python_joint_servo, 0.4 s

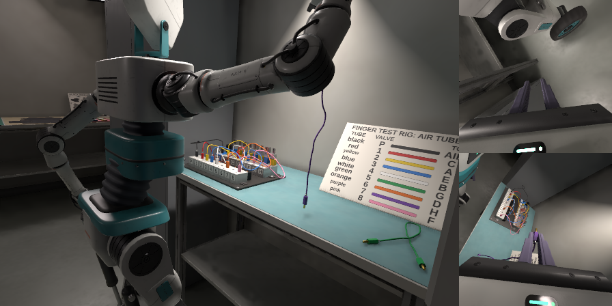R joints 136 78 -77 85 132 -100 104, 378 -354 1373, 47 67 -57, 74 5 68, 12. L joints -52 17 12 74 113 -27 -30, 63 372 513, 49 -19 -85, -77 36 -52, 30. Torso joints 375. Base. Camera -325 -834 1207, 65 73 -21, 75 -65 5
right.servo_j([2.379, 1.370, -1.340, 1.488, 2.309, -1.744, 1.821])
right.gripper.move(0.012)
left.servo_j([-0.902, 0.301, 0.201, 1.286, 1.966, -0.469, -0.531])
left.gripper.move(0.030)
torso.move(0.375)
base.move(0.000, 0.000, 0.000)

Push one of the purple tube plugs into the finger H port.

right.servo_j([2.342, 1.379, -1.347, 1.518, 2.099, -1.614, 1.869])
right.gripper.move(0.000)
left.servo_j([-0.902, 0.300, 0.202, 1.286, 1.966, -0.469, -0.532])
